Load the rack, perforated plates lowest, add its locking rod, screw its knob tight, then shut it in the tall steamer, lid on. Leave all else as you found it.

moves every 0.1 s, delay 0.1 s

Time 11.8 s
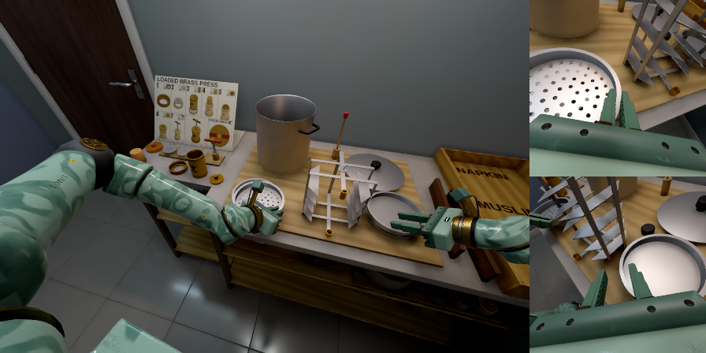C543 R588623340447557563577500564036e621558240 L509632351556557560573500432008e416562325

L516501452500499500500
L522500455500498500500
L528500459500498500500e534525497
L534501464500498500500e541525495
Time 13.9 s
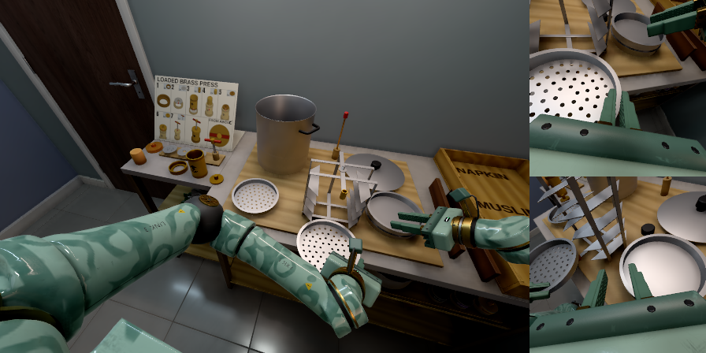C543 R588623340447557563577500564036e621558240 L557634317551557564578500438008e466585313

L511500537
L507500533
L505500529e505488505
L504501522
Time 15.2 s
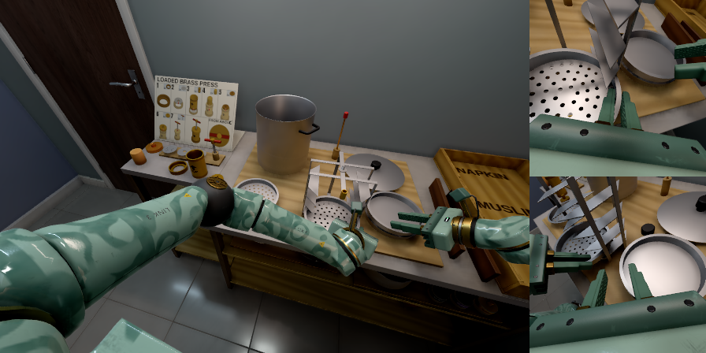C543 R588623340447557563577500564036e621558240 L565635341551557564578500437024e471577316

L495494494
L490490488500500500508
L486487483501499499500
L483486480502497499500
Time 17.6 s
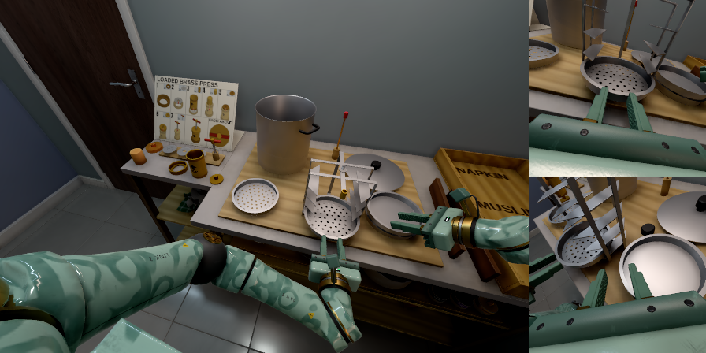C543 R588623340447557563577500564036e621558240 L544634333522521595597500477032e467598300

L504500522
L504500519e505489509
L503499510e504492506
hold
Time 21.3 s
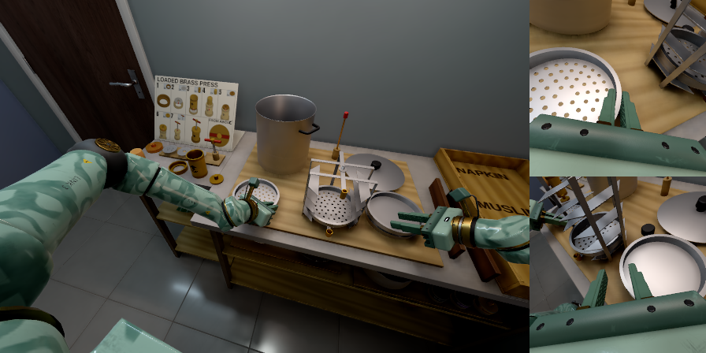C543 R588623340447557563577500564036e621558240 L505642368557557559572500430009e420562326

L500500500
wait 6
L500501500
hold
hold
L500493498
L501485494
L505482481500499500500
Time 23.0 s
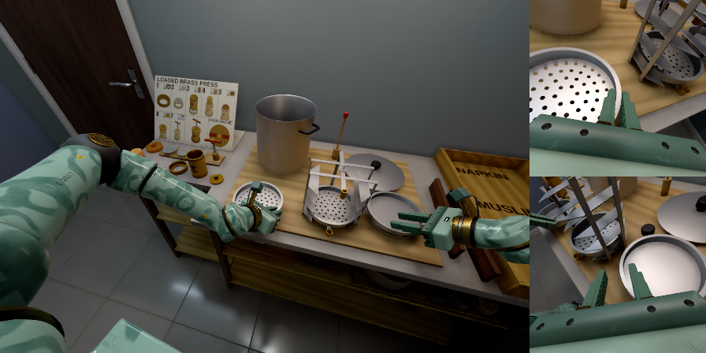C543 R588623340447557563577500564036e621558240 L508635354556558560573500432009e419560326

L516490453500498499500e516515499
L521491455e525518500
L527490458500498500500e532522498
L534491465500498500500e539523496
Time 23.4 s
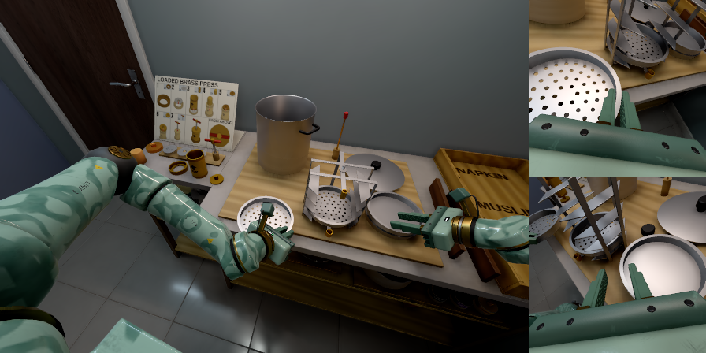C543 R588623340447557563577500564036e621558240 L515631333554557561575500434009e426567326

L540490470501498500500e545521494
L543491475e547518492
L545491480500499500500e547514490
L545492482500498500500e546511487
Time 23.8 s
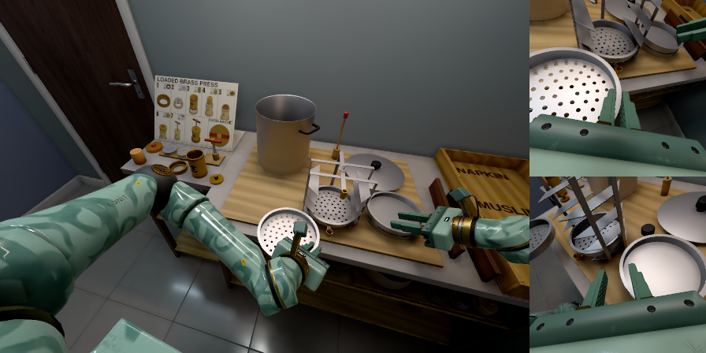C543 R588623340447557563577500564036e621558240 L532627320552557563577500436009e445576323

L543492484e544508485
L534493487e534505487
L522495491500499500500e523502491
L510497496
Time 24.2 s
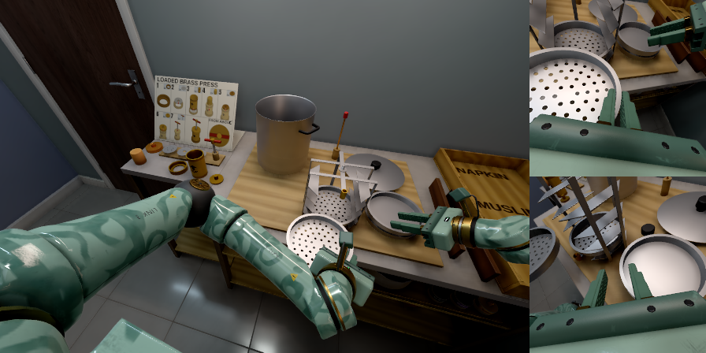C543 R588623340447557563577500564036e621558241 L550624313551558564578500438009e463580318

L503499498
hold
hold
L505499506501500500500
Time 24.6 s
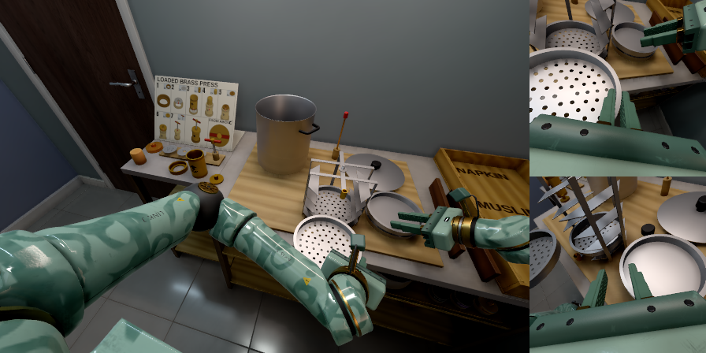C543 R588623340447557563577500564036e621558240 L553624312551558564579500438009e466580316

L512499513
L518499522
L520499529
L516500533
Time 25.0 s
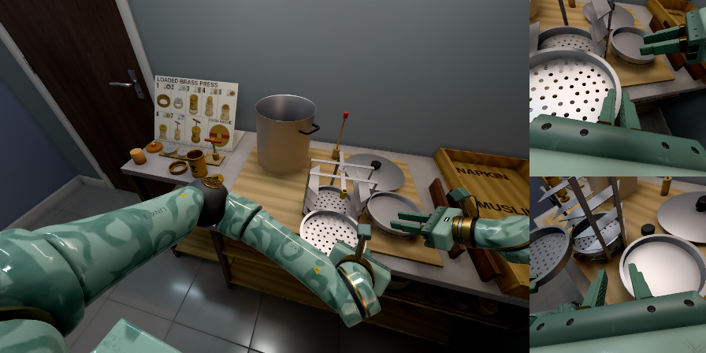C543 R588623340447557563577500564036e621558240 L559624319551557564579500438009e468578317

L511500536
L507500533
L505500528
L504501522
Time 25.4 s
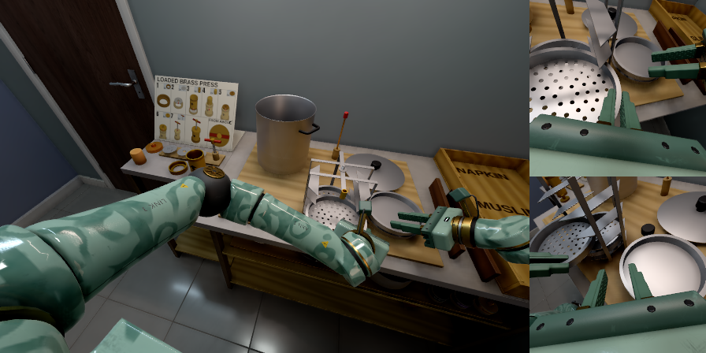C543 R588623340447557563577500564036e621558240 L564624334551557564579500438009e470572318

L503502516
L501501508
hold
L499499500
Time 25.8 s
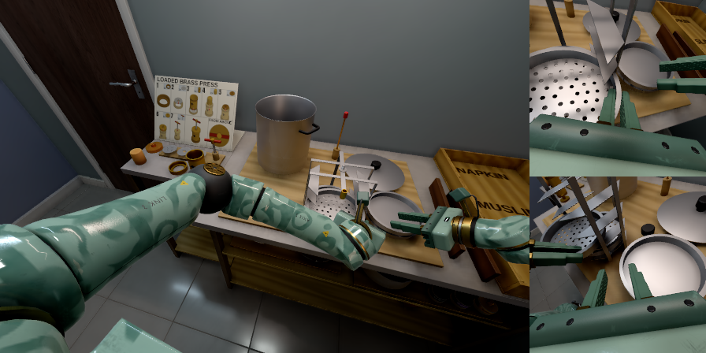C543 R588623340447557563577500564036e621558240 L565625340551557564579500438009e471571319

hold
R499501500
R496508504 L500500504
R492515509 L500500507500500500515
R491521511 L500499505
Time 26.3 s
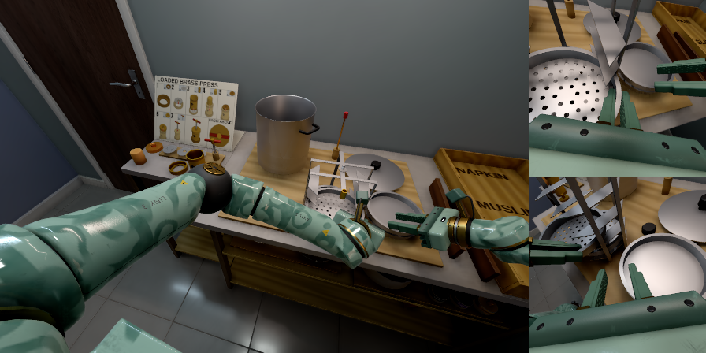C543 R587625341447557563577500564036e620559242 L565625341551557564579500438009e471571319

R491524511 L499498501
R493521508 L495494494
R496515504 L491490488500500500508
R498509501 L486486483501499500500e491497505
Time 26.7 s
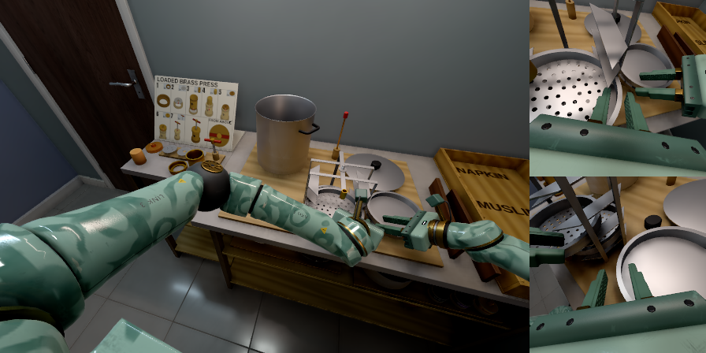C543 R583635345447557562576501564036e614567247 L564624340551557564579500438032e470570320

R499503501500501499464 L483486480502498499500e491501503
R499501500 L482492480505493497500e494512497
R499501500500500500500 L483498481509489495500
L483500481511488494500
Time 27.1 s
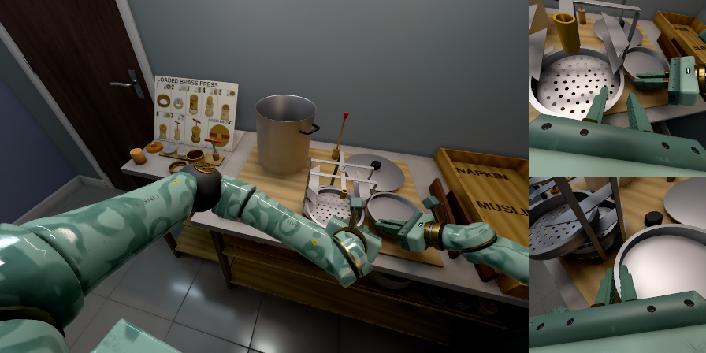C543 R583637346448558563577500564010e613569248 L557619332548552571583500444032e466572321

L482500482511487494500
L482501483510487494500
L482503484511487494500
L483507492511487495500
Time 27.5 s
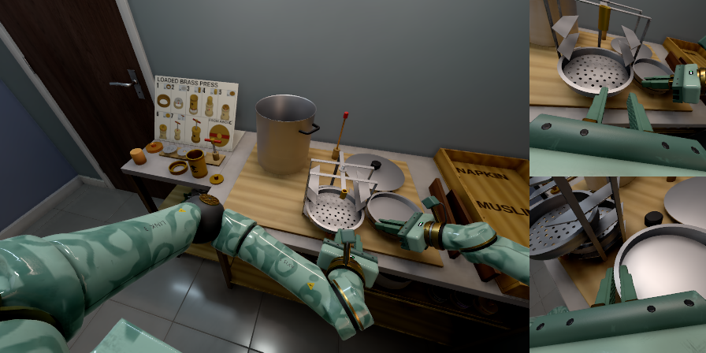C543 R583637346448558563577500564010e613569248 L549620325537536585592500460032e466585313

L484511500510487497500
L488511503508490498500
L492508501506494498500
L496504500503497499500
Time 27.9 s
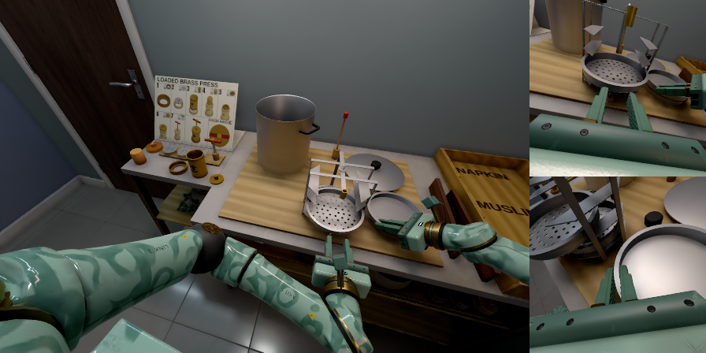C543 R583637346448558563577500564010e613569248 L543624324524522594597500475032e466596303

hold
hold
L501499508
L503499517
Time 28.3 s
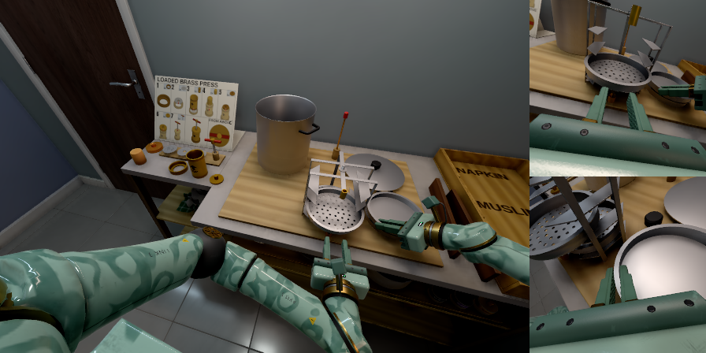C543 R583637346448558563577500564010e613569248 L542625324522521595597500477032e466597302

L504499522e504486512
L505499523
L506500524
L505500524
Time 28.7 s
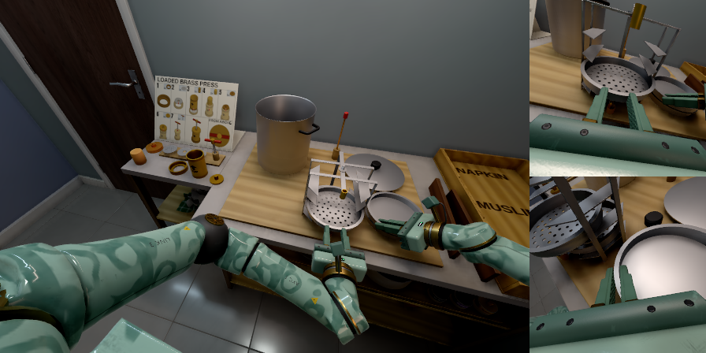C543 R583637346448558563577500564010e613569248 L544624334522521595597500477032e468592306

L505499522
L504500519
L502500511
hold
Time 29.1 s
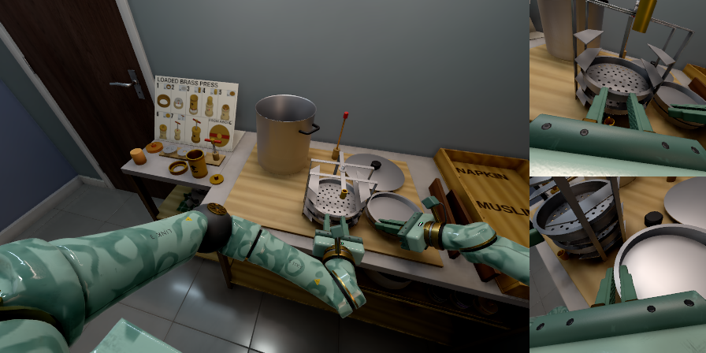C543 R583637346448558563577500564010e613569248 L546625343522521595597500477032e469588309

hold
R500493498 L498499490
R499485495500501500500 L495499479500500500504
R493480483501503500500 L489496467500502500500e490512495
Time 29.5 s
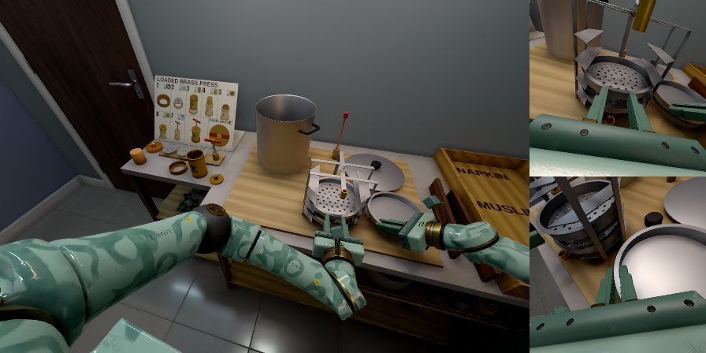C543 R583635345448558563577501564010e614568247 L546624340522521595597500477034e469588309

R486482468501506500500 L482493461501504500500e482513497
R482483460500507500500 L473485472501510499500
R480485458500507500500 L467477488501515499500
R477486459500508500500 L464475499501518499500
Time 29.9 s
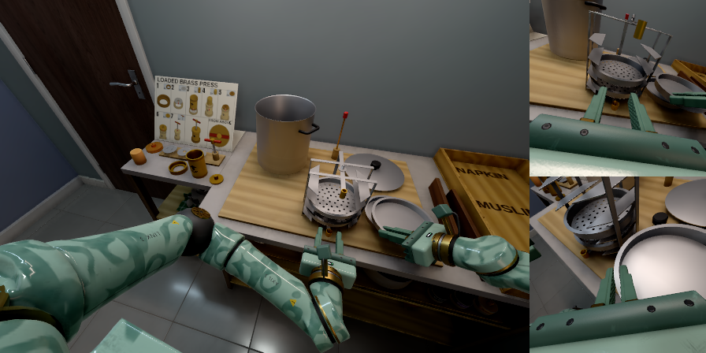C543 R577628332454557568583500556010e622558239 L537620328533520592594499466036e460592310

R474486461500509501500e506468495 L464474502501518499500
R469485467500509500500e501479501 L464473502501518499500
R463486474500509500500e498493506 L464473502501518499500
R457488486500509500500e493508515 L463474503501518499500
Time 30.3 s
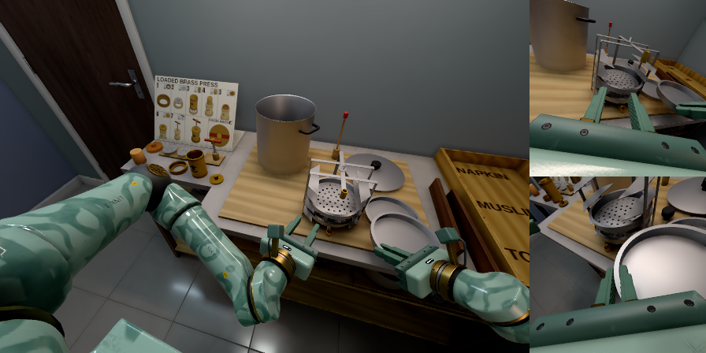C543 R565622316464557574590500543010e625545235 L521608328557519580581499442036e439575324

R453489495500509499500e487517525 L463474503501519500500e436449502
R453490503500508499500 L463474503501519500500e424458486
R452490507500507499500 L462473501501519499500e418463471
R453490509501507500500 L463473500501519499500e418471455
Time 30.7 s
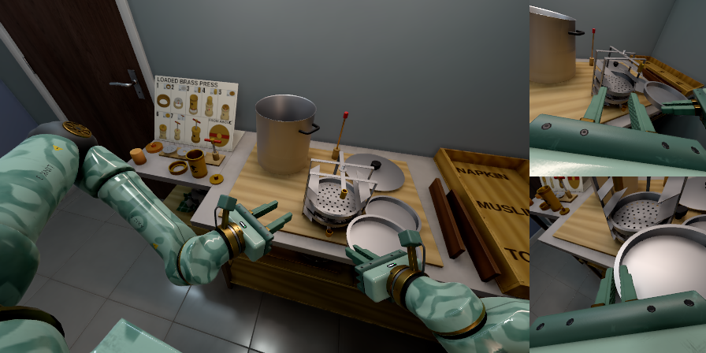C543 R545617315474558577595501531010e620550246 L505597329577517561562499422036e412553325

R457491508501507500500 L465474499501518499500e422483442
R471494505501505499500 L471479499501515499500e442494445
R485496503500503499500 L478485499501512500500e462499456
R492497502500502500500 L483488500501510500500e474503464
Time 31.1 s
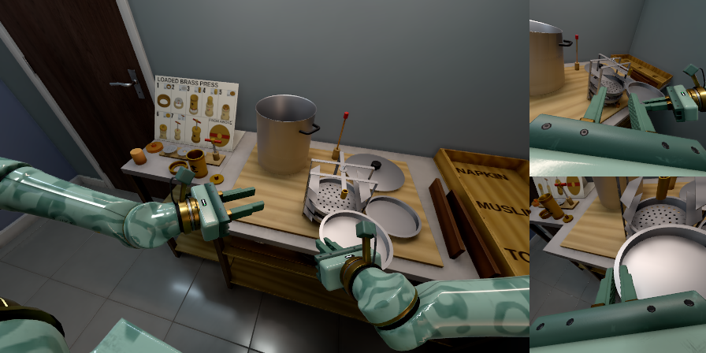C543 R530615318482558580597500522010e607556262 L492587329590515541542498409036e381545304

R492498501 L483488500501509500500e479501469
R494498501501501499500 L483489500500507500500
R497498500 L486490500501506500500
L488492501501506500500
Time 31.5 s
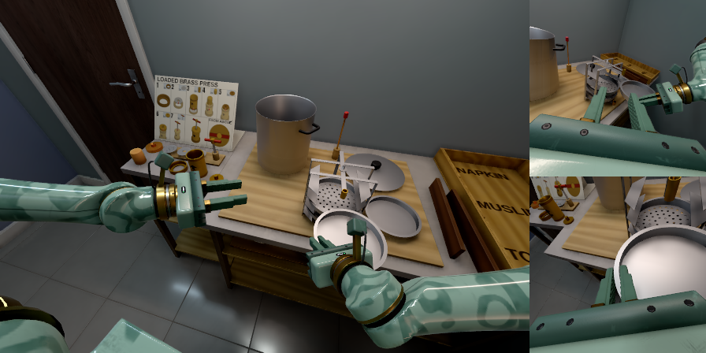C543 R526614318483557580598500520010e604557264 L485582329594515530531499405036e371545291

L489492501500506499500
L488492500500506499500
L488492498500506500500e495496490
Re499498501 L487491498500506500500e496492491
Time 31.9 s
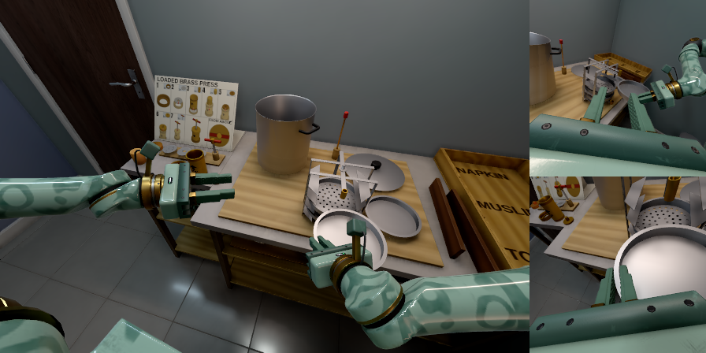C543 R526614318483557580598500520010e603557264 L479579330597514522523500403036e368545284

L485490499500507500500e496491493
Re500499501 L489493499500506500500e498492496
hold
hold
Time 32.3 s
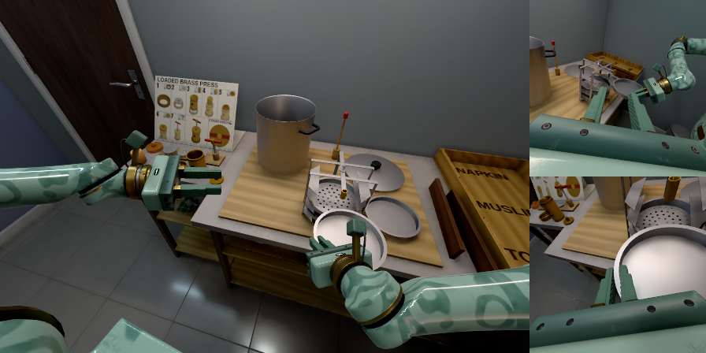C543 R526614318483557580598500520010e603557265 L474576329598514514514500401036e367542281

hold
hold
hold
R498500508500500499500
R495501518
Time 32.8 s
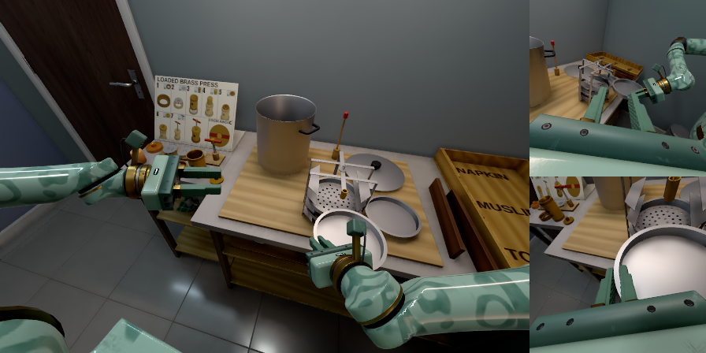C543 R526614318483557580598500520010e603557265 L474575329598514514514500401036e367542281

R494501529500500498500 L499500500
R495501536
R500500537500500498500
R506500536
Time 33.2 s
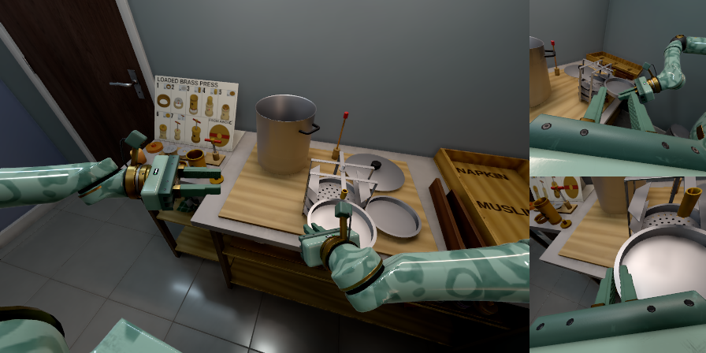C543 R524615330484558580598498520010e598555269 L474576329598514514514500401036e367542281

R508500532
R508501528
R507502522
R504502515
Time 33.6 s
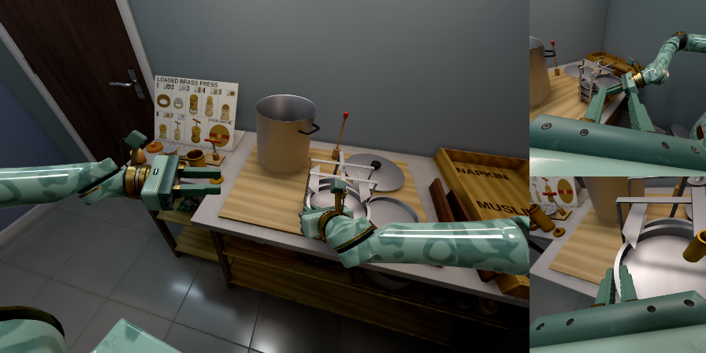C543 R527615345485558580598498520010e595552272 L474576329598514514514500401036e367542281

R503501508
hold
hold
hold
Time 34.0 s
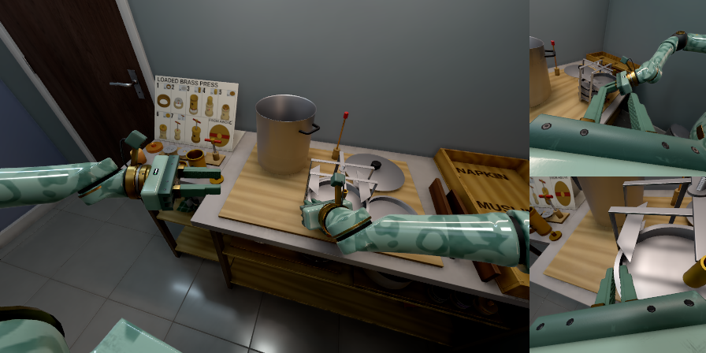C543 R528616349485558580598497521010e594552273 L474576329598514514514500401036e367542281

R501501503
R501502506499500500515
R501502505
R500500501
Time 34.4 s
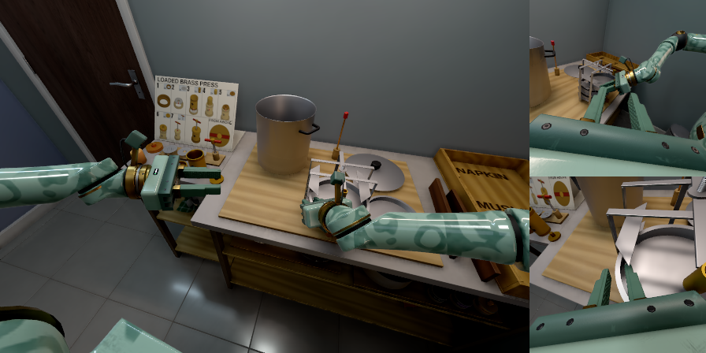C543 R528616351485558580598498520025e593552274 L474576329598514514514500401036e367542281

R501495493
R502490486500500500508
R504485478501501501500
R506485474503503501500
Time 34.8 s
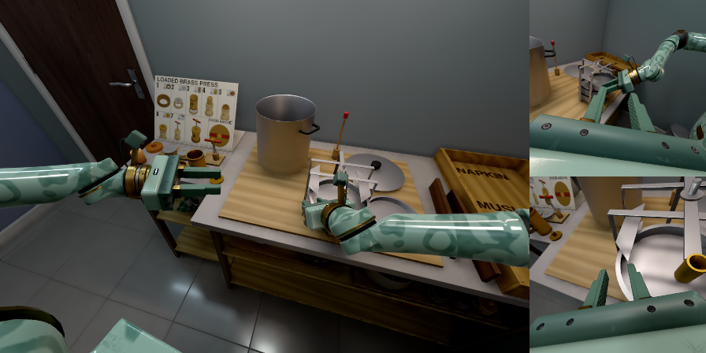C543 R529613347485558580598498520033e595550272 L474576329598514514514500401036e367542281

R508491473506507500500
R509497474510510501500
R509499475512512502500
R509499475512513502500
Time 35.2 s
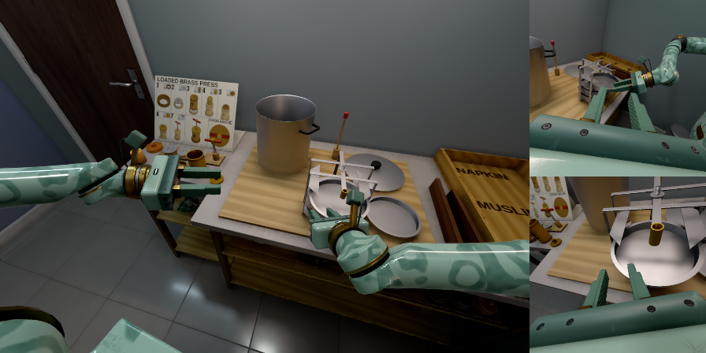C543 R533610335494549587600498509033e601555267 L474576329598514514514500401036e367542281

R509499474513513501500
R510501477513513501500
R513506484512513500500
R514511492511512499500
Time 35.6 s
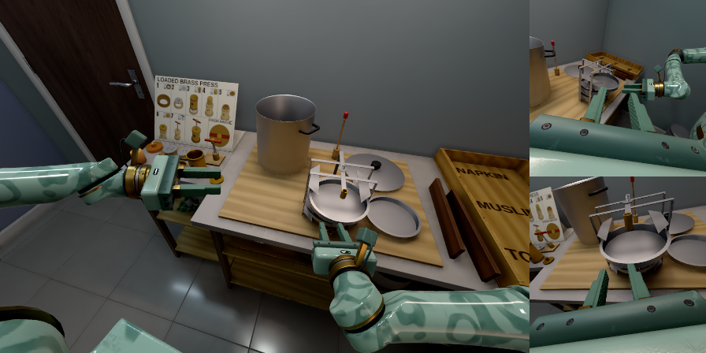C543 R537610325510533594599500490033e601571261 L474576329598514514514500401036e367542281

R512511497509510499500
R508508498506507499500
R504504498503503499500
R501501499
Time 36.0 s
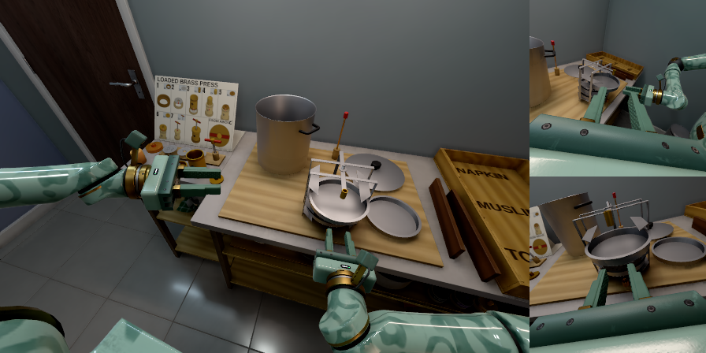C543 R542614323523522595597500477033e598582257 L474576329598514514514500401036e367542281

hold
hold
R502499508
R504498516e500488510
R506498522
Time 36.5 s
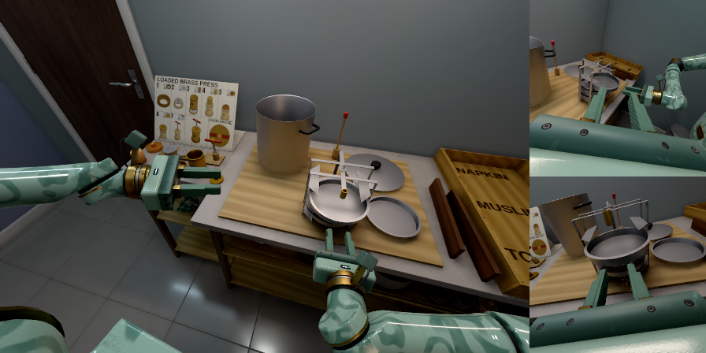C543 R542614325523521595597500477033e598582257 L474576329598514514514500401036e367542281

R506499524
R505499524
R505499524500499500500
R506500522
